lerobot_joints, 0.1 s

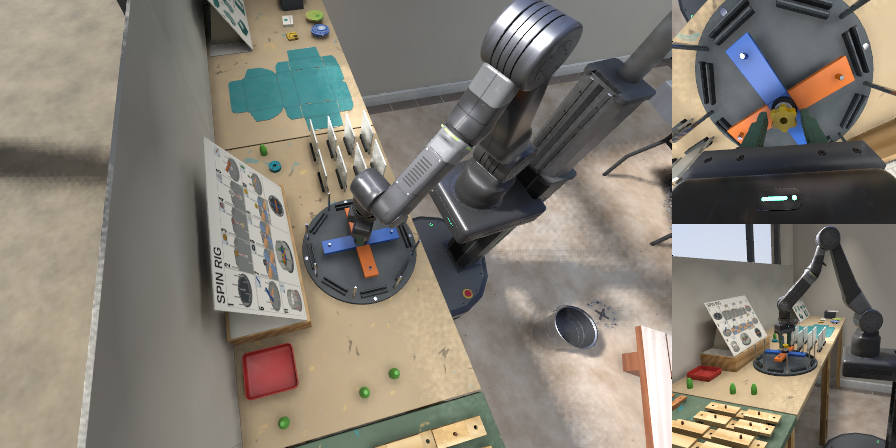R joints -15 36 102 0 42 -132, 477 46 103, 0 0 -100, 55 84 0, 47. Torso joints 522. Base. Camera 692 405 917, -17 -45 -88, -95 31 2
{"j1.pos": -15.2, "j2.pos": 36.0, "j3.pos": 102.4, "j4.pos": -0.1, "j5.pos": 41.8, "j6.pos": -131.6, "grip.pos": 43, "t1.pos": 521.9, "forward.pos": 0.0, "left.pos": 0.0, "turn_left.pos": 0.0}

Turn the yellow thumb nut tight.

{"j1.pos": -15.2, "j2.pos": 36.0, "j3.pos": 102.4, "j4.pos": -0.1, "j5.pos": 41.7, "j6.pos": -131.6, "grip.pos": 21, "t1.pos": 521.9, "forward.pos": 0.0, "left.pos": -0.1, "turn_left.pos": 0.0}
